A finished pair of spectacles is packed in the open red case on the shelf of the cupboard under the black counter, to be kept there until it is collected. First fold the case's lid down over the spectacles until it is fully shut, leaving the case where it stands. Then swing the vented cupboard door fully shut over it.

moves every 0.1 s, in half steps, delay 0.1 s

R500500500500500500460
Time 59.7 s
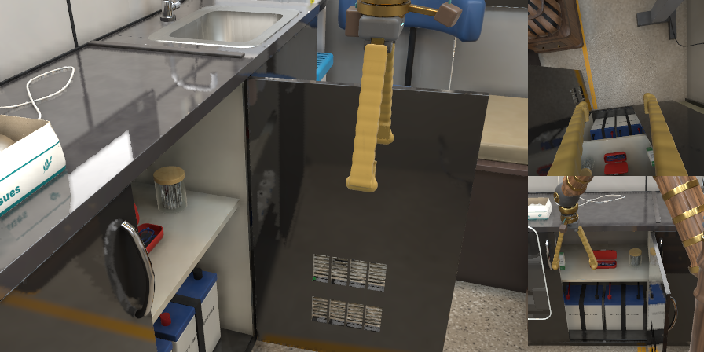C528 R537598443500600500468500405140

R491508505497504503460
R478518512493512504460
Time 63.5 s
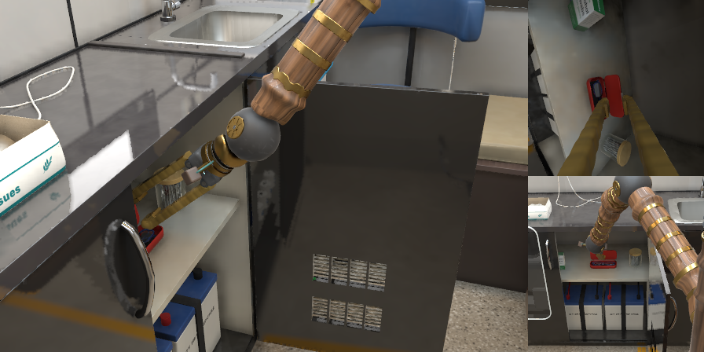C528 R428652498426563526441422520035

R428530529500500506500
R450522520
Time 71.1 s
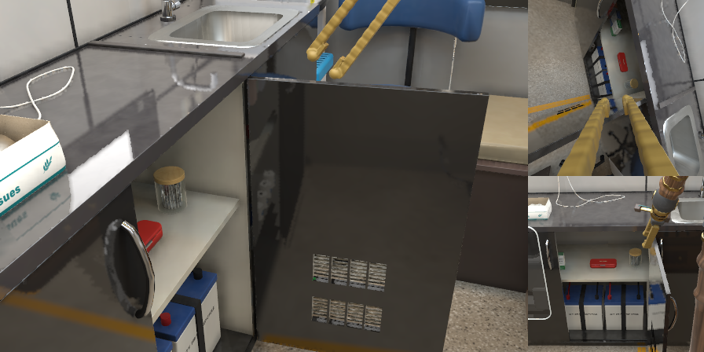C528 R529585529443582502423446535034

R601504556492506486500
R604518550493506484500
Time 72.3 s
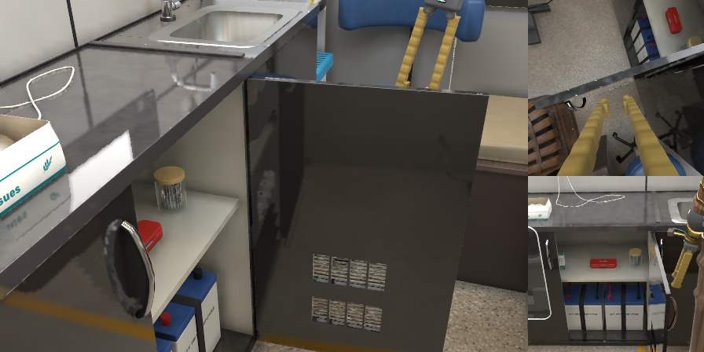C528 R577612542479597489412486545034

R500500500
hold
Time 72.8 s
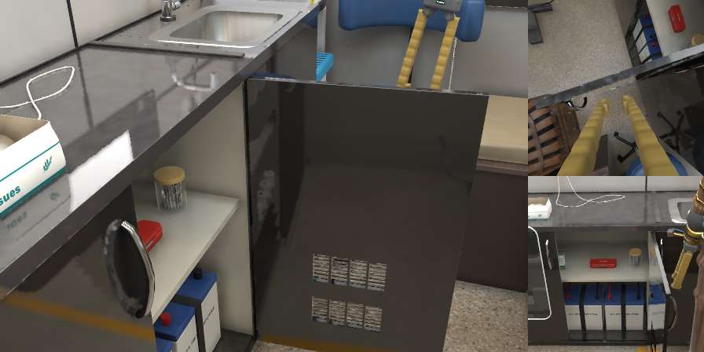C528 R577612542480597489412487545034

R489500456501492501500
R486498447501488501500
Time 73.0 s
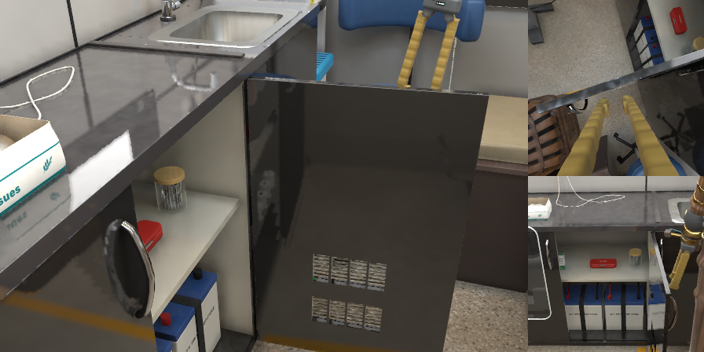C528 R576612539480597488411487543034

R481498430501484501500
R475500414503480503500
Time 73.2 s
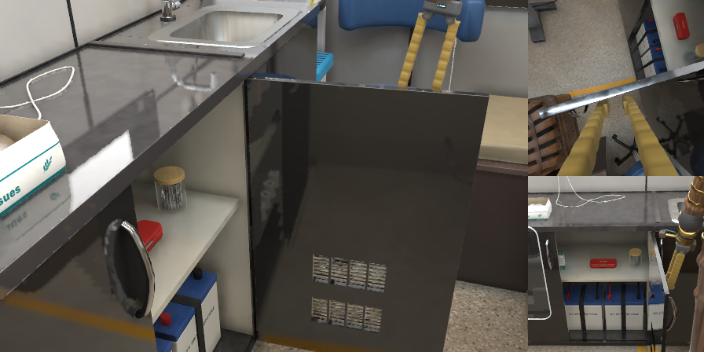C528 R575612533480597489409486539034

R466500405504476504500
R460498401503474506500
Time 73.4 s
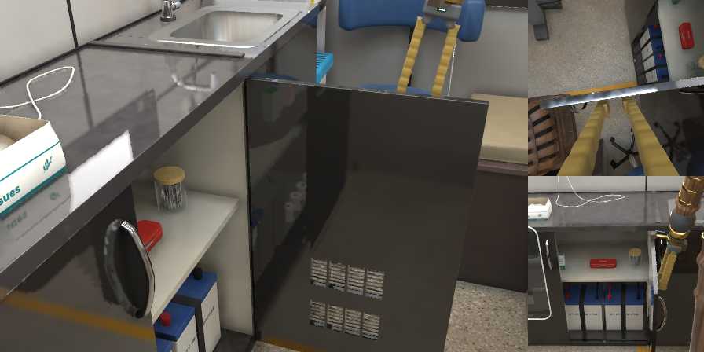C528 R572612524480597489407485533034

R454498401504474507500
R448498403503476509500
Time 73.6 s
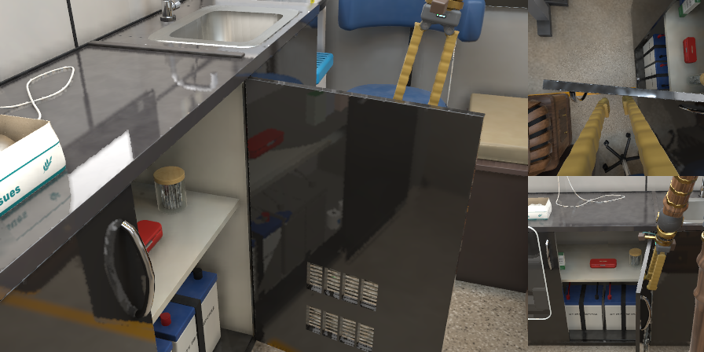C528 R568613514480597489404483523034

R440498406501478510500
R435498413501478510500
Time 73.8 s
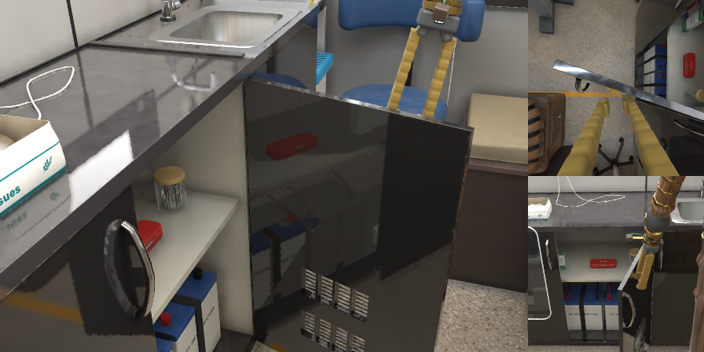C528 R563612503478597489403480514034

R428496417501480510500
R423498421501482510500
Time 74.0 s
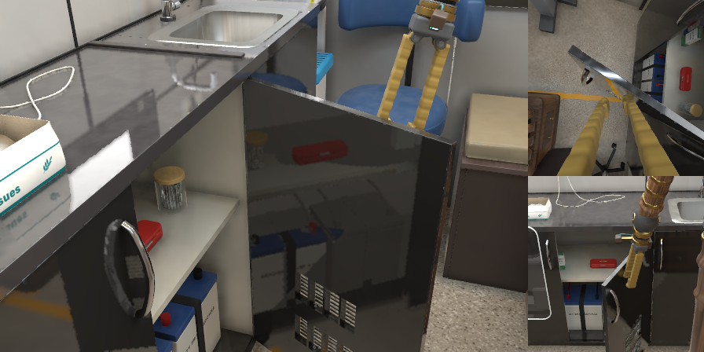C528 R556613494476596488403477506034

R418498426501484510500
R412498432501484513500
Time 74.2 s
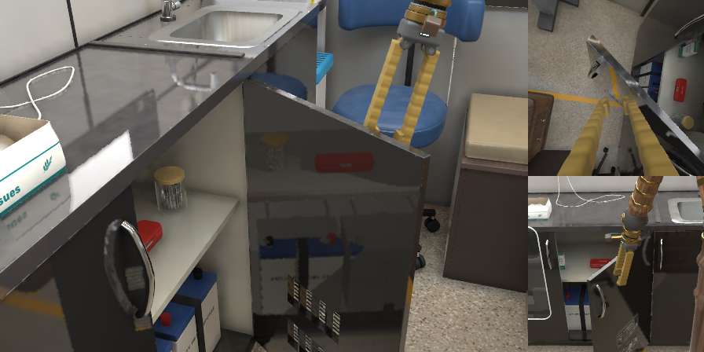C528 R548612485474596488403474499034

R409498437501486513500
R407498444501488513500
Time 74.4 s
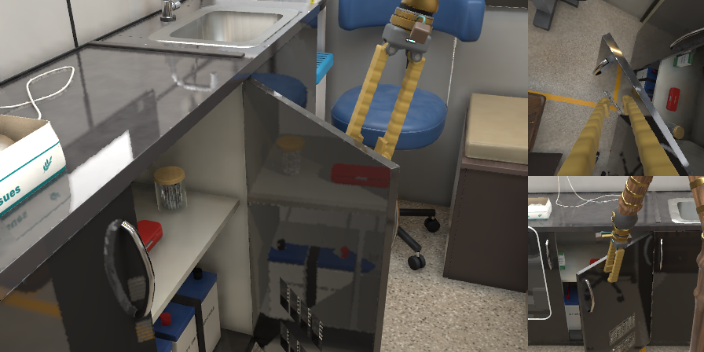C528 R539612478472595487405471493034

R401498450500488514500
R398498455501490516500
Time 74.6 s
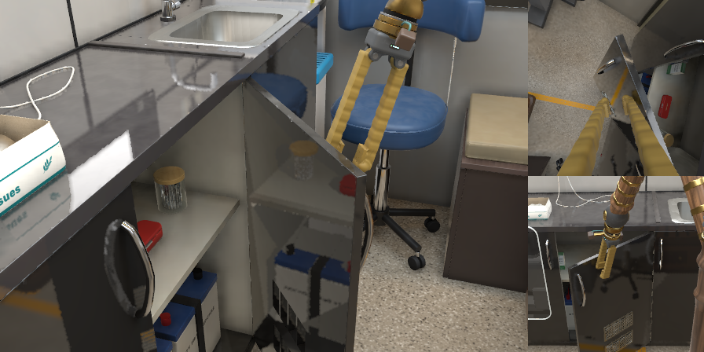C528 R529612472469594487406467489034

R397498462501492516500
R396498468501492516500
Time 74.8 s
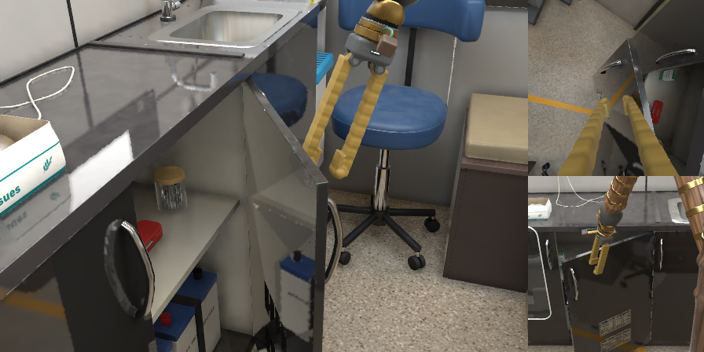C528 R518612467465593486408463485034

R393498477501494516500
R392498484502496514500
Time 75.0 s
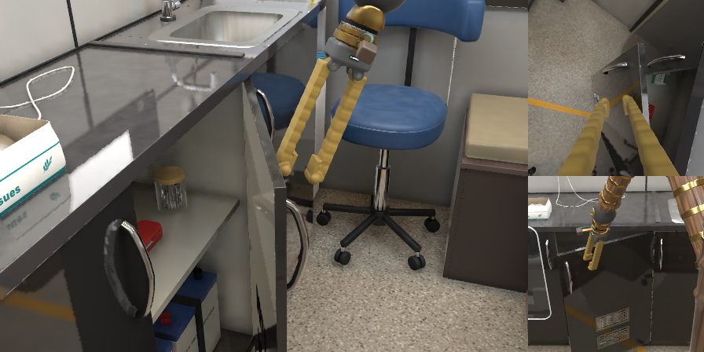C528 R507612463461591486411459482034

R396496491502496514500
R401498497502496514500
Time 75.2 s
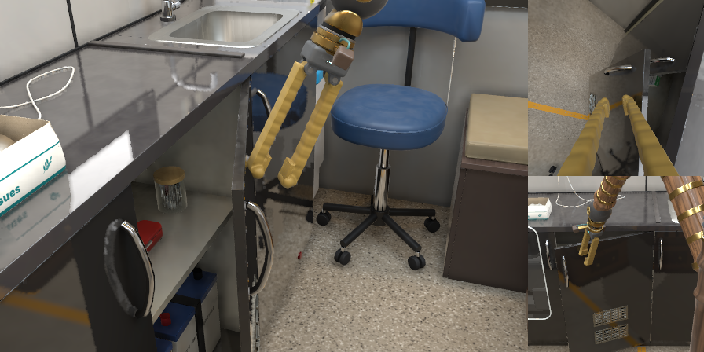C528 R496612461457589486413455480034

R412498503501498513500
R425500504501498513500
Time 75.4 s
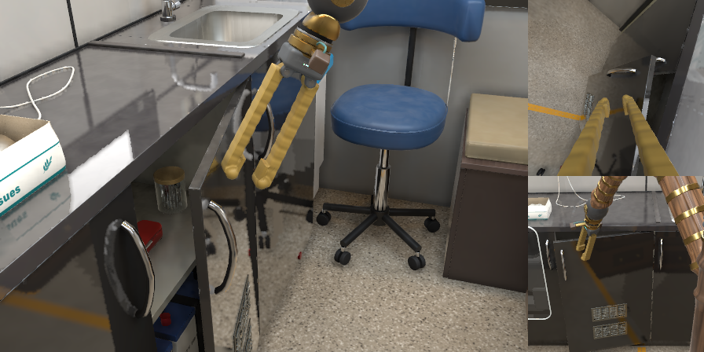C528 R485612460454588486415452478034

R440500506501498510500
R449498507501500510500
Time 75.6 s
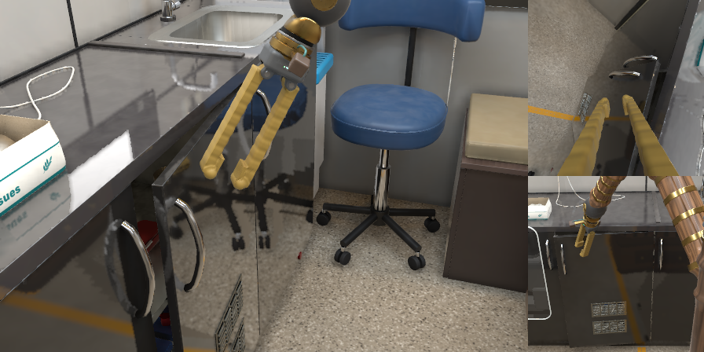C528 R477612461451586486417449477034

R460498507
R470500506500500506500
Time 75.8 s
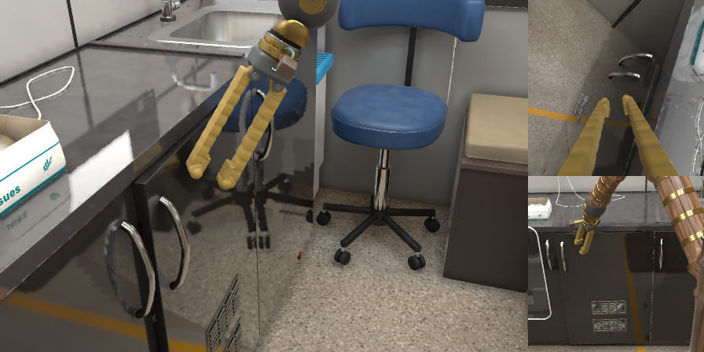C528 R471612461449585486419447477034

R476498506
R477498505500500503500
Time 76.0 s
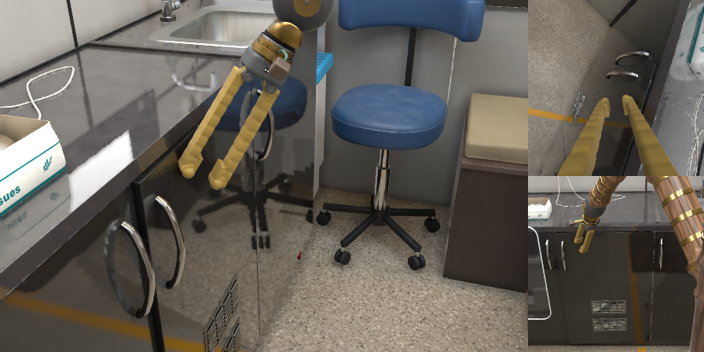C528 R469612462447584486419446476033

R481498504
R481498504501500501500
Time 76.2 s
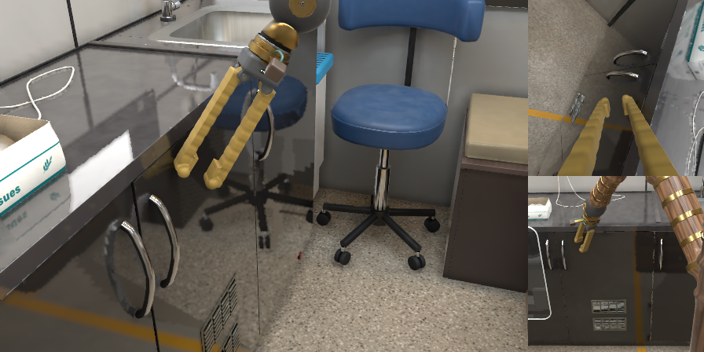C528 R467612462447583486420445477033

R483498505501500501500
hold
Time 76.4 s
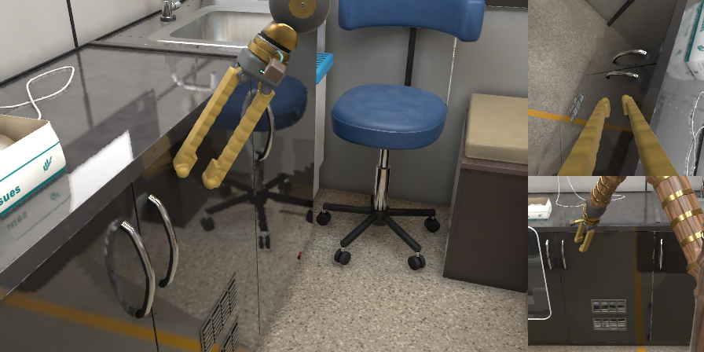C528 R466612462446583486420444476032

hold
R503490497
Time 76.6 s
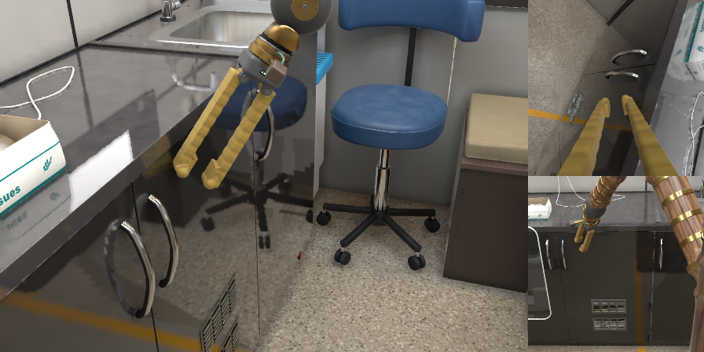C528 R466612462445583487421444476032

R526482492499502499540
R559476484499500499540
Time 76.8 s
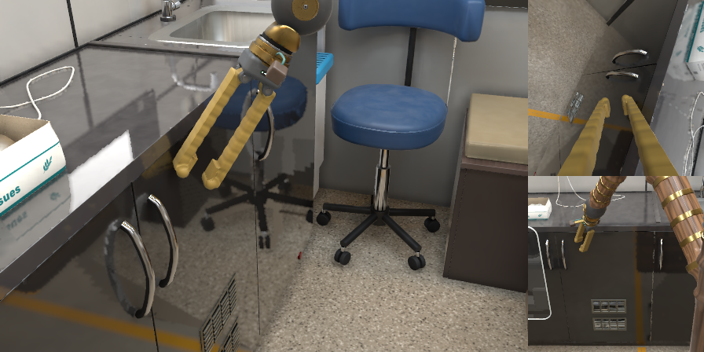C528 R467612462445582487421443476034

R583472477500500497540
R594466475501500499540
